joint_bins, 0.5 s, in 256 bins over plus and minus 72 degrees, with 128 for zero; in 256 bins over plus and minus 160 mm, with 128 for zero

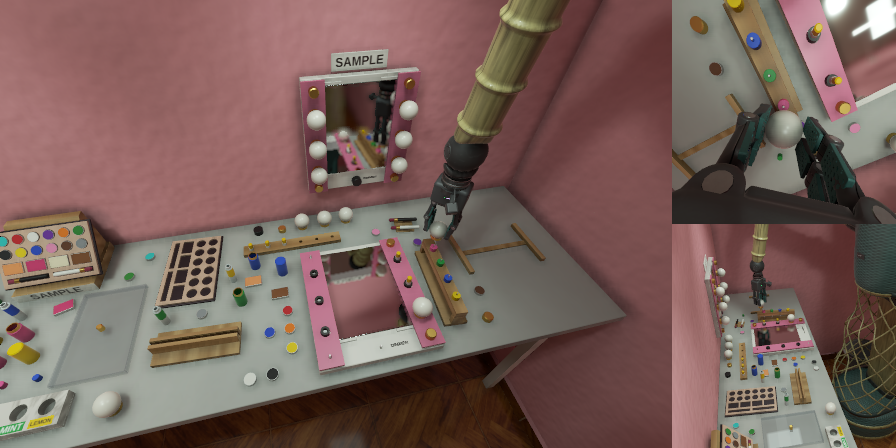R joints 123 12 -10 111 10 -11 35, 640 -384 945, 1 0 -100, 87 50 0, 44. Torso joints 846. Camera 255 126 1541, 62 -32 -72, -46 -89 0

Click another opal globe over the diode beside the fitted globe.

129 116 139 143 109 141 107 79 128
